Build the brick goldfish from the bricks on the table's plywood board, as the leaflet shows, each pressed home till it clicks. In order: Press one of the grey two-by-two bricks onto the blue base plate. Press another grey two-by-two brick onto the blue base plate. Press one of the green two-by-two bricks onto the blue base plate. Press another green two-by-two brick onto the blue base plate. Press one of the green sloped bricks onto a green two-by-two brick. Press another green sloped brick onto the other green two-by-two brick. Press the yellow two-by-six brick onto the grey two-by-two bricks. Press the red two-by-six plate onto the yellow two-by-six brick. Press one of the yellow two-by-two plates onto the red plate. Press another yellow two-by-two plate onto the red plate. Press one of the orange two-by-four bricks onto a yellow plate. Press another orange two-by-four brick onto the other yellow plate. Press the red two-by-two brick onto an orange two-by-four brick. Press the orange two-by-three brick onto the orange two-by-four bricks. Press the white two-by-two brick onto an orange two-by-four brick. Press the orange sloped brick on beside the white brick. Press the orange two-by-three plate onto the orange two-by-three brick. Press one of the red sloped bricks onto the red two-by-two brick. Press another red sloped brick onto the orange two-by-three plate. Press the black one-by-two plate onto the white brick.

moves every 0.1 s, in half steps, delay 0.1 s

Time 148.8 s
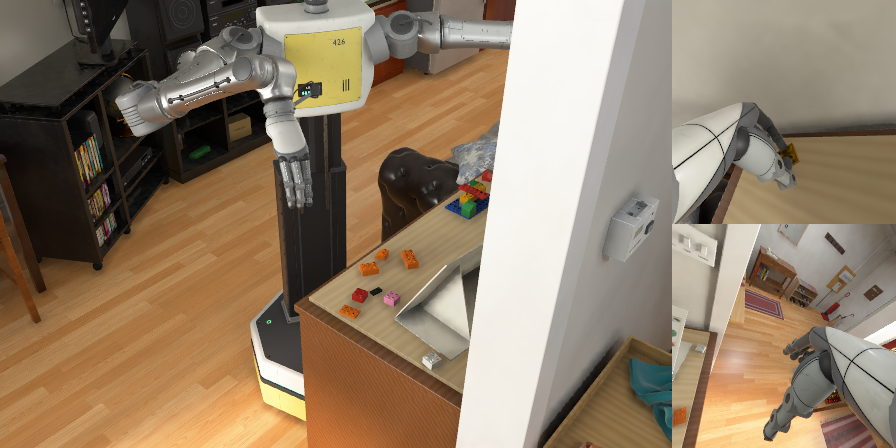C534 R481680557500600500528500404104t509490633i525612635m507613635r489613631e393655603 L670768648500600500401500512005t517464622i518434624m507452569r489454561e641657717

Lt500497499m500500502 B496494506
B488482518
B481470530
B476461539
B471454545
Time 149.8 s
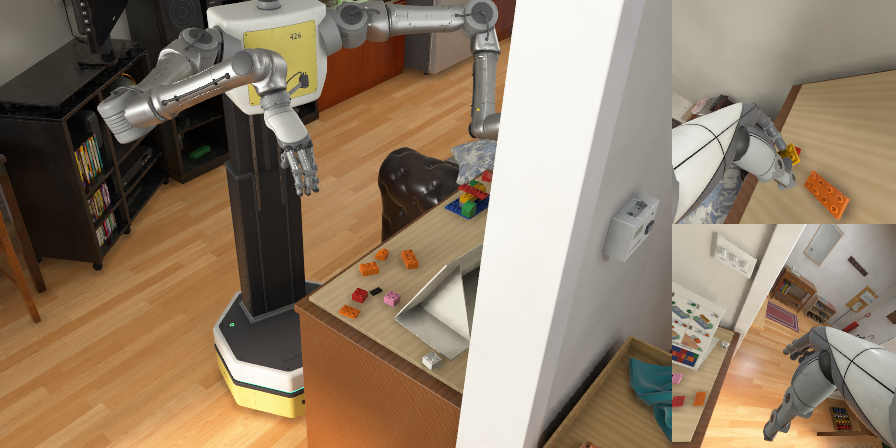C534 R481680568500600500549500413104t509490633i525612635m507613635r489613631e386656594 L645768700501600499401500489005t517464622i518434624m507452572r489455564e602657761

B490484516
hold
hold
hold
hold
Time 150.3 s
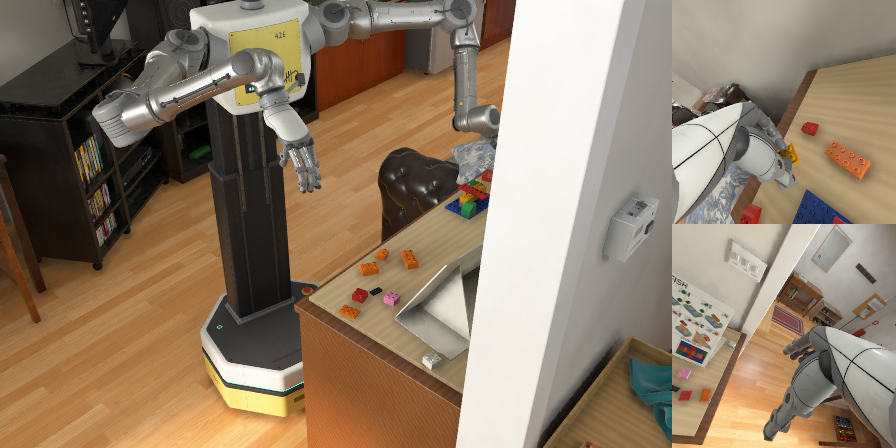C534 R481680571500600500554500416104t509490633i525612635m507613635r489613631e385656591 L637768711501600500401501484005t517464622i518434624m507452572r489455564e591657770

hold
hold
hold
hold
hold
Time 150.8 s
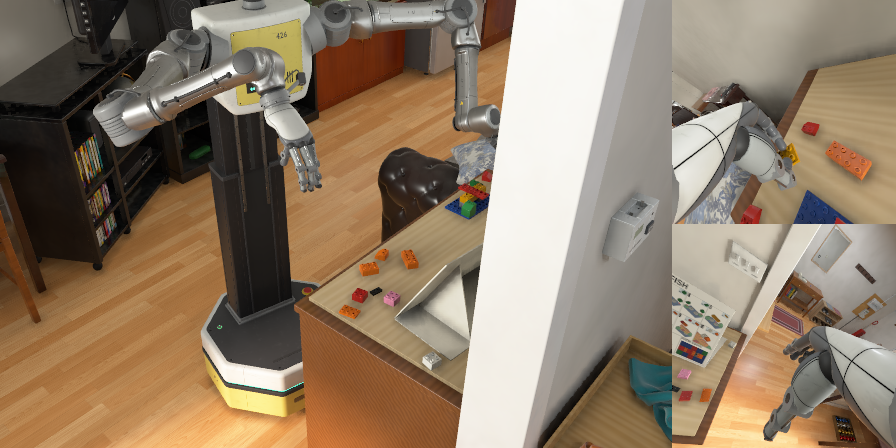C534 R481680571500600500554500416104t509490633i525612635m507613635r489613631e385655591 L637768711501600500401500484005t517464622i518434624m507452572r489455564e591657770

hold
L491496500500504500500
L485494500500508500500
L475492497500516500500
L465490495498524499500
